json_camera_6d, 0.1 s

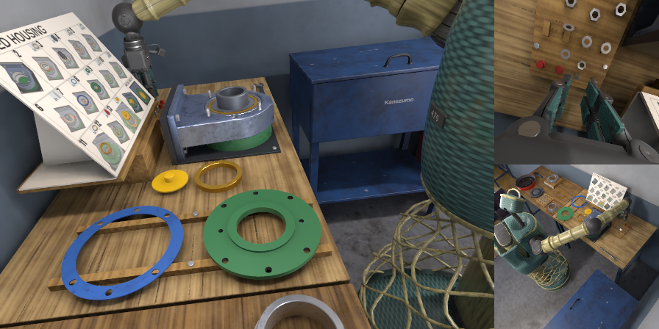R -333 -240 1005, 9 83 56, 8 55 -83, 28. Base. Camera 1266, -9 -83 -55
{"arm": {"position": [-0.333, -0.240, 1.005], "rotation": [0.993, -0.115, 0.020, 0.080, 0.550, -0.831], "gripper": 0.028}, "base": [0.000, 0.000, 0.000]}

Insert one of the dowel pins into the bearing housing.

{"arm": {"position": [-0.332, -0.235, 1.010], "rotation": [0.993, -0.115, 0.019, 0.080, 0.550, -0.832], "gripper": 0.024}, "base": [0.000, 0.000, 0.000]}
